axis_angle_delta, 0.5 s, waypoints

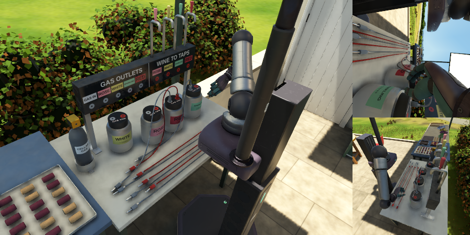R 417 -285 213, 58 45 -67, -53 84 10, 20, tips 15 29 125, 24 64 126, 6 65 126, -10 40 66, -22 39 59. Base. Camera -287 766 993, 53 -57 -62, -70 -71 5

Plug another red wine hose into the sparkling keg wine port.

position: -3.9 -4.3 -4.6; rotation: -0.56 0.48 0.67 36.1; gripper: 2.0; thumb: 0.0 0.0 0.0; index: 0.0 0.0 0.0; middle: 0.0 -0.1 0.0; ring: 0.0 0.0 0.0; little: 0.0 0.0 0.0
base: 0.0 0.0 0.0
